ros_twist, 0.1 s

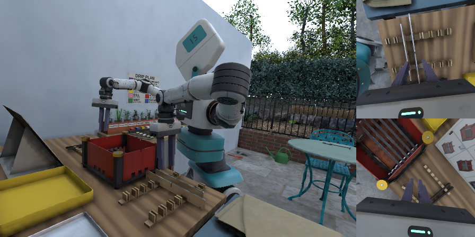R 529 -217 160, 6 13 -99, 92 -38 1, 16. L 288 205 108, -5 9 -99, 88 48 0, 45. Base. Camera 500 822 387, -37 -92 -14, -93 36 7

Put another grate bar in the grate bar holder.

right_twist: {linear: {x: -0.104, y: 0.164, z: 0.060}, angular: {x: 0.00, y: 0.01, z: 0.80}}
right_gripper: {position: 0.016}
left_twist: {linear: {x: 0.000, y: 0.000, z: 0.000}, angular: {x: 0.00, y: 0.00, z: 0.00}}
left_gripper: {position: 0.045}
cmd_vel: {linear: {x: 0.000, y: 0.000}, angular: {z: 0.00}}
